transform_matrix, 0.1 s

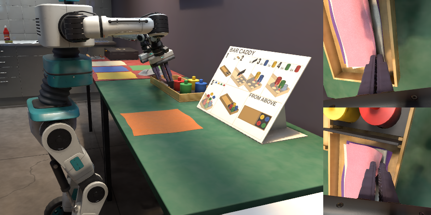R 565 -38 48, 37 -5 -93, -92 13 -37, 7. L 589 149 44, 36 -6 -93, -92 13 -37, 2. Base. Camera -180 -1364 361, 44 85 -29, 89 -46 1
right matrix: -0.142 -0.919 0.369 0.565 -0.990 0.134 -0.047 -0.038 -0.006 -0.372 -0.928 0.048; gripper: 0.007
left matrix: -0.145 -0.921 0.362 0.589 -0.989 0.132 -0.062 0.149 0.010 -0.367 -0.930 0.044; gripper: 0.002
base: 0.000 0.000 0.000

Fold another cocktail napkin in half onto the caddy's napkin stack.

right matrix: -0.142 -0.919 0.369 0.566 -0.990 0.134 -0.047 -0.038 -0.006 -0.372 -0.928 0.048; gripper: 0.020
left matrix: -0.137 -0.922 0.363 0.589 -0.991 0.124 -0.059 0.149 0.009 -0.367 -0.930 0.044; gripper: 0.016
